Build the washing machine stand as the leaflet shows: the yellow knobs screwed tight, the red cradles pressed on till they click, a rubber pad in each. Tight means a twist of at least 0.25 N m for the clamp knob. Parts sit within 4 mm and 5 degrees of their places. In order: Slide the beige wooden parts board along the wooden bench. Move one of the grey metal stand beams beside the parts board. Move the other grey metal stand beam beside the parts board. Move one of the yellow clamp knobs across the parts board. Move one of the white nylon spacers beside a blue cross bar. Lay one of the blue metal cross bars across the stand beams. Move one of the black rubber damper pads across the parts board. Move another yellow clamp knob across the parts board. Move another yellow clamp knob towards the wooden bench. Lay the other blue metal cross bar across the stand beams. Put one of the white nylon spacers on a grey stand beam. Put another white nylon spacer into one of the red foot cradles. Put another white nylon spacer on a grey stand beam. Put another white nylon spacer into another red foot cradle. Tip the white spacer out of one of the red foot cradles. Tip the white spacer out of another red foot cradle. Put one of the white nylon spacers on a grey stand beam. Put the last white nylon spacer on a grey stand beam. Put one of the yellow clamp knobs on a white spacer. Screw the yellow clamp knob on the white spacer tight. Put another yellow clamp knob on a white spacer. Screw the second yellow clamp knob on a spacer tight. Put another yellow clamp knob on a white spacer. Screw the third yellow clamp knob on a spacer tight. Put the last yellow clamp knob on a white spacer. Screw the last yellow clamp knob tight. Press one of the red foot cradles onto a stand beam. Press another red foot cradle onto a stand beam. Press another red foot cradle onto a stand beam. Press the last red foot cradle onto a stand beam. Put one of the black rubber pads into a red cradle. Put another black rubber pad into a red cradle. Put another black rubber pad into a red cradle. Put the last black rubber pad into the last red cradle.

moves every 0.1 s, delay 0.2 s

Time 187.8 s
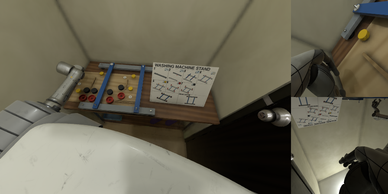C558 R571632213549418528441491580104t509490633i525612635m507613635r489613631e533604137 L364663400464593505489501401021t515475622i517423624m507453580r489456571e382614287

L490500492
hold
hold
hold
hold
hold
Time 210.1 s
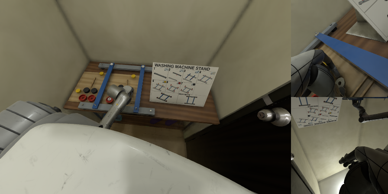C558 R571632213550418528441491580104t509490633i525612635m507613635r489613631e533604137 L471677361500600500460501408014t516470622i518427623m507453580r489457571e425643260

Lt500501500i500501500
Lt500498500i500503499m500500499r500500499
Lt500496499i500505498m500500496r500500497
Lt500496499
L500497500t500496499m500500497r500500497
L500494500t500496499m500500497r500500497
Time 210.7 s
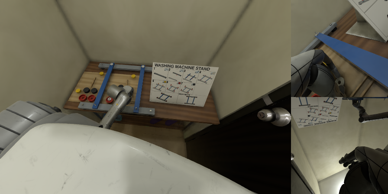C558 R571632213550418528441491580104t509490633i525612635m507613635r489613631e533604137 L471677361500600500460500408010t517467622i518430623m507453577r489457569e425643260

L500490500t500496499m500500497r500500497
L499488500500501500500m500500497r500500497
L491484500500502500500t500497499i501503499m500500497r500499497
L480481499500504500500m500499499r500499499
L464482498500508500500r500499500
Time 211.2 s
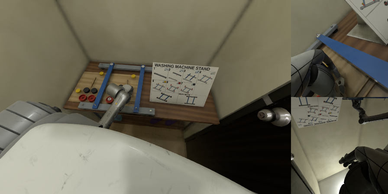C558 R571632213550418528441491580104t509490633i525612635m507613635r489613631e533604137 L470673360500600500459500409009t517467622i518430623m507453573r489457565e424643261

L450485498500511500500i500503499m500500501
L442486495499514500500m500500501
L440485491499516500500
L441485486500516500500e440461487
L443486482500515500500t500498500i500502500
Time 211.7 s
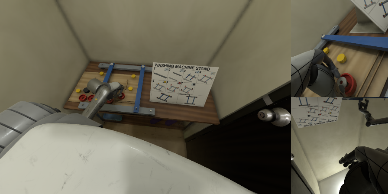C558 R571632213549418528441491580104t509490633i525612635m507613635r489613631e533604137 L448665359500600500444500417007t517465621i518432623m507453573r489456564e403635262

L444486478499513500500t500501501i500499501m500500508r500501507
L446486476499512500500t500498501i500502501
L450487475500510499500t500497501i500503501m500500506e467459474
L468492483500506499500i500504500
L487497493499502500500t501495500i501505500
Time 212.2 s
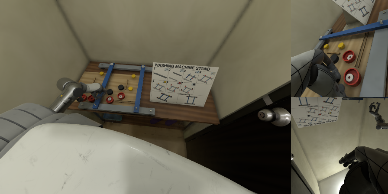C558 R571632213549418528441491580104t509490633i525612635m507613635r489613631e533604137 L419658349499600501425500434004t517464622i518433624m507453580r489457571e376613252

Lt501495500i501505500
Lt501495500i501505500
Lt501495500i500505500
Li500505500
L501498500t500500499i500500499
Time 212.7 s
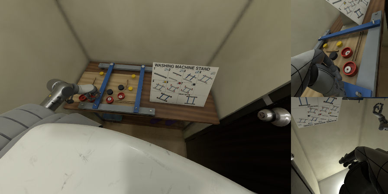C558 R571632213549418528441491580104t509490633i525612635m507613635r489613631e533604137 L413656345500600500423500436000t519456622i520440624m507453580r489457571e371606248

L501492500t499505500i499495499
L501486500t498514500i499487500
L501482500t497519500i498482500
L502481500t497516500
L501482500
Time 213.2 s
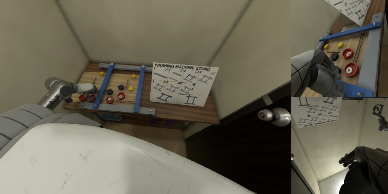C558 R571632213549418528441491580104t509490633i525612635m507613635r489613631e533604137 L413653345500600500423500436005t517464623i518433624m507453580r489457571e370605248

L501485500
L501491501t500501500
hold
hold
hold
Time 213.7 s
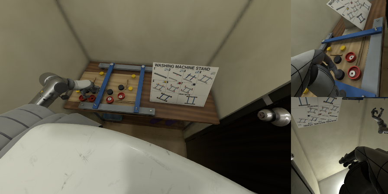C558 R571632213549418528441491580104t509490633i525612635m507613635r489613631e533604137 L413646346500600500423500436023t515477622i517423623m507453580r489457571e367601249

hold
hold
hold
L502499500
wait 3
Lt500500501i499498502
Lt498506506i498491508
Lt496517511i498479511
Lt495528510i500472508
Lt495525504i501477502
hold
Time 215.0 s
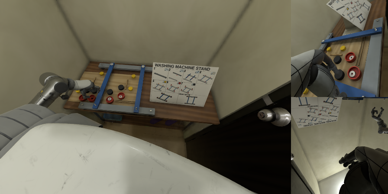C558 R571632213549418528441491580104t509490633i525612635m507613635r489613631e533604137 L414646346500600500423500436035t513483629i515411632m507453580r489457571e367601249

Lt499507498
hold
hold
hold
L506502505497505500500t501495501i500507501
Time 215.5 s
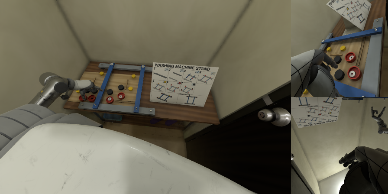C558 R571632213549418528441491580104t509490633i525612635m507613635r489613631e533604137 L414646346500600500423500436073t509510633i516388634m507453580r489457571e367601249

L512504509493511500500t501491501i500511501
L519507515489517500500t502489501i500512501
L525509518486522500500t502489500i500510500e498492566
L529510520484526500500t502490500i500505500e506495575
L531510519483527500500t501496500i500505500e516498577
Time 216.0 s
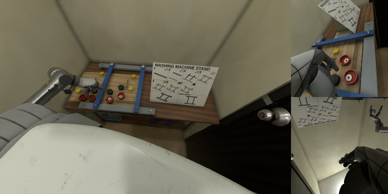C558 R571632213549418528441491580104t509490633i525612635m507613635r489613631e533604138 L419648349499599489413494451057t510499634i516401635m507453580r489457571e365599261

L531510518483527500500t501496500i500504500e525502575
L532511516483527499500t500496500i500505500m500500499
L532511514483527499500t501484499i501515499m500500497r500500498
L533511513483528500500t500499500i500501500m499500500r500500501
L533511511483528500500i500496500m500500501r500500501e550500563
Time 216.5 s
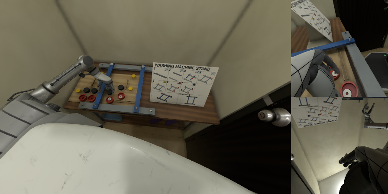C558 R571632212550418528441491580104t509490633i525612635m507613635r489613631e533604137 L434654356487592462401487501043t512490634i516409635m507453580r489457571e375599298

L534511510483527500500r500500501e552491561
L531510508485525500500e552488554
L528509506486523500500e553490545
L521506503490518501500e543493532
L515504501494512501500e531494521
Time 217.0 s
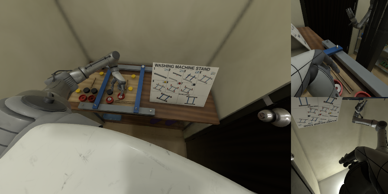C558 R571632212550418528441491580104t509490633i525612635m507613635r489613631e533604137 L448660361466578447413496550043t512490634i516408635m507453580r489457572e401598329

L508501500497506500500e516496510
L503500499
hold
hold
hold
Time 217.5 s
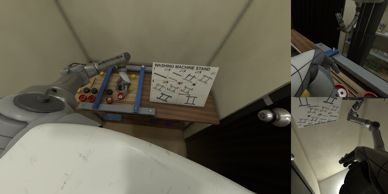C558 R571632212550418528441491580104t509490633i525612635m507613635r489613631e533604137 L453662362457573446422501563043t512490634i516408635m507453580r489457572e415596339

hold
L500499498
hold
hold
L500498498
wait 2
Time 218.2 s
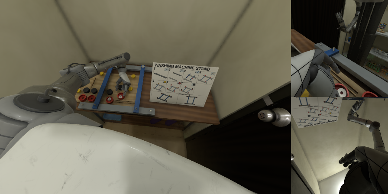C558 R571632212550418528441491580104t509490633i525612635m507613635r489613631e533604137 L453662362457573446422500563043t512490634i516408635m507453580r489457572e415596339

L500509499e504499502
L500519499501500500500e507498504
L500523499e510498505
L500520499e511499505
L500516499e509501503
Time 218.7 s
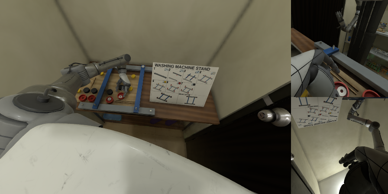C558 R571632213550418528441491580104t509490633i525612635m507613635r489613631e533604137 L453665362457573446422500562043t512490634i516408635m507453580r489457571e416596340

L501511499
hold
hold
L500499499
hold
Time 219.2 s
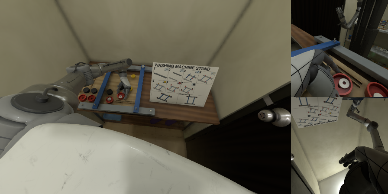C558 R571632212550418528441491580104t509490633i525612635m507613635r489613631e533603137 L453673362457573447422500563043t512490634i516408635m507453580r489457571e420596341

Lt500498500i500502500
Lt501494500i500506500
Lt502491500i500509500
Lt502490500i500510500
Lt500502500i500501500
Lt500488498i501515498m500500498r500500498
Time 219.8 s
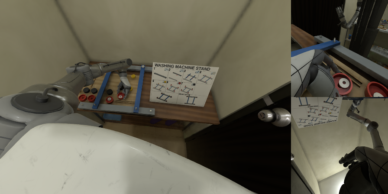C558 R571632212550418528441491580104t509490633i525612635m507613635r489613631e533604137 L453673362457573447422500563035t513484634i516415635m507453580r489457571e420596341

Lt502471494i504531493m500500496r500500497
Lt504457487i506541486r500500497
L501498499t504458488i505540486m500500497r500500497
L501492499t505456486i498542484m500500497r500500497
L500484499t505457486i490542483m500500497r500500497
L500474499t506456486i502542484m500500497r500500497e485484503
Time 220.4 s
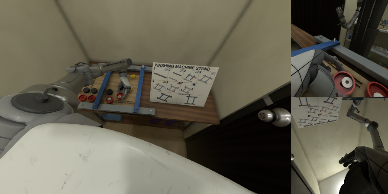C558 R571632212550418528441491580104t509490633i525612635m507613635r489613631e533604137 L453673362457573447422500563031t513483634i526418636m507453576r489456567e420596341

L500466500501500500500t506459487i506540486m500500497r500499497e482474506
L498462508507501497500t505462489i504537488m500500497r500499497e477468506
L496463516513503493500t505466491i506533491m500500497r500499497
L494471525520505488500t504469493i505529493m500500497r500499498
L492481531526506485500t504471494i505527494m500499498
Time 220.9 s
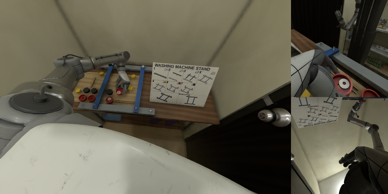C558 R571632212550418528441491580104t509490633i525612635m507613635r489613631e533604137 L452658364459578453423497564033t513484634i515418635m507453571r489455563e412586343

L491489534529507484500t504472494m500499498r500498499
L491494534529507484500t504472494
L491501534529507484500t504468493i503531492
L490508533529507484500t504464490i503535489
L490514531530507484500t505461489i504538488
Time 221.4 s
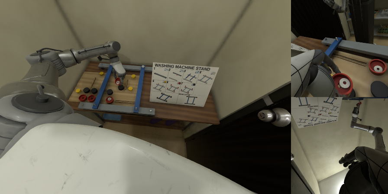C558 R571632212549418528441491580104t509490633i525612635m507613635r489613631e533604137 L449652383479598498429486569033t513484634i517417635m507452567r489453560e397576339

L491519530530507484500t505461489
L492521529528507485500t505461489
L492520526526506487500t505461489i502538487
L493515520521505490500t505460488i501539486
L495510513515503493500t506460488
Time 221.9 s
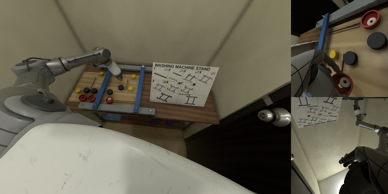C558 R571632212549418528441491580104t509490633i525612635m507613635r489613631e533604137 L446661402508588546431472567033t513483634i520417636m507452567r489453560e386580328

L498505506508501496500t506461489i503539487
Lt505463490i506536489
Lt505465491i506534490
Lt505467492i505531492
L500500499501500499500t504470493i504530493
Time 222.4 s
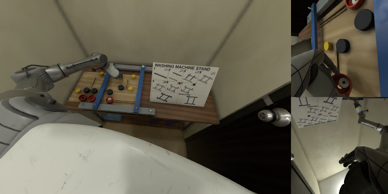C558 R571632212550418528441491580104t509490633i525612635m507613635r489613631e533604137 L445664407518578560431466564033t513484634i515417635m507452567r489453560e383584323

L499502497506500496500t504470493
L498504495511500492500t504470493i504529492
L497503493514501489500t504471494
L497501494515501488500t504470493i505530492
L497501494515500488500t504468492i505532491
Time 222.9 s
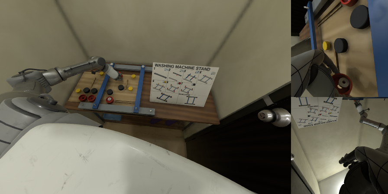C558 R571632212550418528441491580104t509490633i525612635m507613635r489613631e533604137 L444665407523570568428465560033t513483634i515417635m507452567r489453560e381586319

L497502495514500489500t504465492i505533491
L497502495514500489500t504464491i504535490
L497502495515500489500t504463490i504536489
L497503495515500489500t504463490
L497503495514500490500t504464490
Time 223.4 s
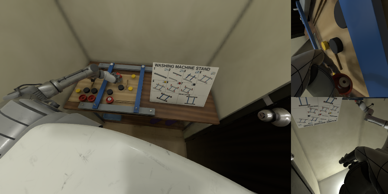C558 R571632212550418528441491580104t509490633i525612635m507613635r489613631e533604137 L443665405536545582421467552033t513483634i515417635m507452567r489453560e377595306

L499502497509500493500t504464491i506535490
L500501498t504465491
Lt504465491
Lt504464490
Lt504462489i502537488
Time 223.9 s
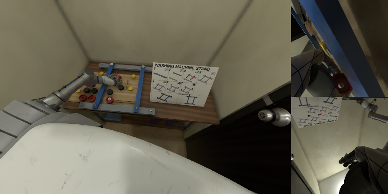C558 R571632213550418528441491580104t509490633i525612635m507613635r489613631e533604137 L442666404540527588418469547033t513483634i519417636m507452567r489453560e380608295

Lt505462489
L501498500499500501500t505462489
L502497501495500504500t505463490
L504496503490500508500t505464490i504536489
L507494505484500513500t504465491i503535490
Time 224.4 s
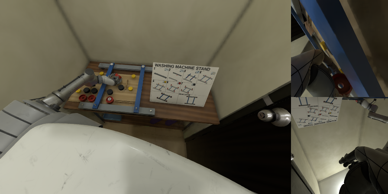C558 R571632213549418528441491580104t509490633i525612635m507613635r489613631e533604137 L442666404540528587418468547033t513483634i517417635m507452567r489453560e380608295

L508492505478500517500t504466491i503534490
L508489504475500520500t504466491
L507489501473499521500t504467492i505532491
L507487495472498520500t504468492
L507485489471496518500t504468493
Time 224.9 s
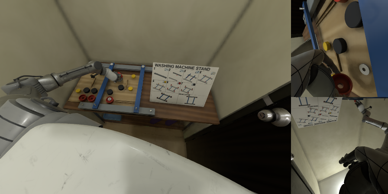C558 R571632212550418528441491580104t509490633i525612635m507613635r489613631e533604137 L445664405527565571427465559033t513483634i516417635m507452567r489453560e377589312

L508480480471494517500t504468492
L510478472470493516500t504467492
L511477467470493516500t504467492
L512480466469493516500t504466491i503534490
L512486465469493516500t504465491
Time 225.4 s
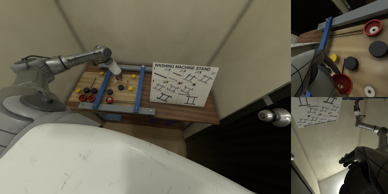C558 R571632212550418528441491580104t509490633i525612635m507613635r489613631e533604137 L446657395497595531431475568033t513483634i517417635m507452567r489453560e386578329

L512493465469493515500t504465491i504534490
L512501463470493515500t504467492i506533491
L512507462469492516500t504467492
L512512464469492516500t504468492i505532491
L511517468471493514500t504466492i503533491
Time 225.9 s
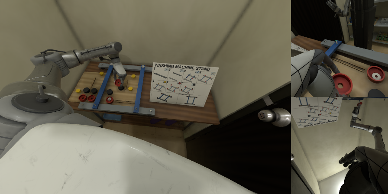C558 R571632212550418528441491580104t509490633i525612635m507613635r489613631e533604137 L450653375469593479426491567033t513483634i517417635m507452567r489453560e399578339

L508529475481496509500t504465491i502535490
L505539484491498504500t504464490i502536489
L502536491t504464490i504535489
L501526496t504466491i506534490
L501517498t504467492i506533491
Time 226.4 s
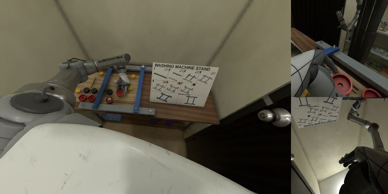C558 R571632212550418528441491580104t509490633i525612635m507613635r489613631e533604137 L453666362458573446421500562033t513483634i515417635m507452567r489453560e415591342

L501511499t503468492i504532491
L501505499t503467492i503533491
Lt504466491i503534490
Lt504466491
Lt504467492i505533491
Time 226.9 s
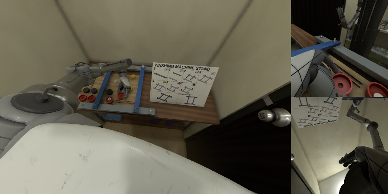C558 R571632212550418528441491580104t509490633i525612635m507613635r489613631e533604137 L453673362458573447422500562033t513483634i516417635m507452567r489453560e420596341

Lt502475495i503525494
Lt501491499i501509499
Lt500501500i499500500
Li500499500
hold
Lt500500499i500499500
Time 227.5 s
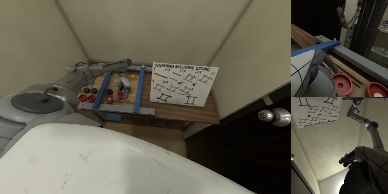C558 R571632212550418528441491580104t509490633i525612635m507613635r489613631e533604137 L453673362458574447422500562036t513486634i516415635m507452567r489453560e420596341

Lt500502500i500498500
Lt499506500i500494500m500501504r500501503
Lt499506500i500493500m500501506r500503506
Lt499503500i500496500m500500507r500503507
Lt500499500m500500507r500502507
L500495499t500499500m500500506
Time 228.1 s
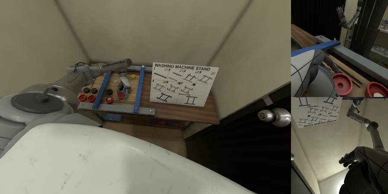C558 R571632212550418528441491580104t509490633i525612635m507613635r489613631e533604137 L453673362458574447422500562044t512491634i516409635m507453571r489455563e420596341

L500490499t500499500m500501505r500500503e495493503
L498484498
L493480497500498500500
L477480494500492500500
L463484490500486500500
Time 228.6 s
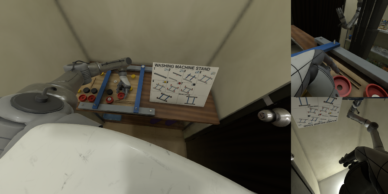C558 R571632212550418528441491580104t509490633i525612635m507613635r489613631e533604137 L452670362458574447422500562044t512490634i516408635m507453580r489457571e417593342

L457488484499484500500
L461491480499486500500
L471494482500490500500
L482495486500494500500
L492497492499497500500
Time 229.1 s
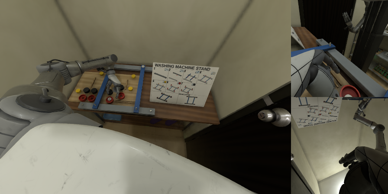C558 R571632212549418528441491580104t509490633i525612635m507613635r489613631e533604137 L437663356469574440411499545043t512490634i516408635m507453580r489457571e396586334

hold
hold
hold
L500509500
L499519500e510509503
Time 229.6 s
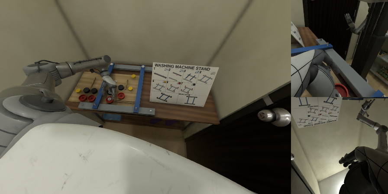C558 R571632212550418528441491580104t509490633i525612635m507613635r489613631e533604137 L432662352473573438408500540043t512490634i516408635m507453580r489457571e390584330

L500523500
L501520500
L501516499
L500511499
L500505498
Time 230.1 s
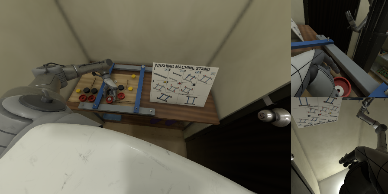C558 R571632212550418528441491580104t509490633i525612635m507613635r489613631e533604137 L432670353473573437408500540043t512490634i516408635m507453580r489457571e395589331

hold
hold
hold
Lt500498500i500503500
Lt501494500i501507500
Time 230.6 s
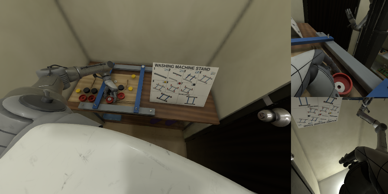C558 R571632212550418528441491580104t509490633i525612635m507613635r489613631e533604137 L431674352473573438408500540043t512490634i516408635m507453580r489457571e396591331

Lt501491500i500510500
Lt501490500i500510500
Lt499502500i500501500
Lt500486498i502516497m500500498r500500499
Lt502469494i504532492m500500496r500500497
Lt504457488i506541486
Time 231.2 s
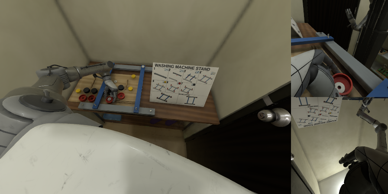C558 R571632212550418528441491580104t509490633i525612635m507613635r489613631e533604137 L431673352473573438408500540036t513486634i516415636m507453580r489457571e396591331

L501496499t504458488m500500497r500500497
L501489499t504456486i499542484m500500497r500500497
L501480499t506457486i485540484m500500497r500500497
L501470499t507457486m500500497r500500497
L502464506504500499500t507457486i500543484m500500497r500499497
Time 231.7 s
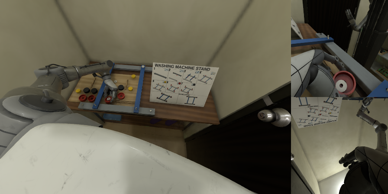C558 R571632212550418528441491580104t509490633i525612635m507613635r489613631e533604137 L431671352472573438408500540031t513483634i527418636m507453574r489456566e395590331

L506461517511500499500t507459487i502541486m500500497r500499497
L512466531519501498500t507462489i503539488m500500497
L517476543526501497500t507465490i505535490m500499497r500499498e493476505
L519485551531502496500t506468492i505533492
L520490553533502496500t506470493i505530493m500499499r500499499
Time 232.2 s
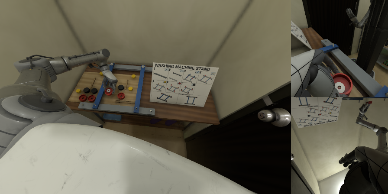C558 R571632212549418528441491580104t509490633i525612635m507613635r489613631e533604137 L435655362473585454409493541032t513483634i514416635m507453570r489455562e388578331

L519494553534502497500t506471494i505529493m500499499r500499499
L519502552534502496500t506472494i504529493
L519510551534502496500t506469493i504532492
L519517550534502496500t506465491i504536490
L518520549534502496500t506462489i504539487
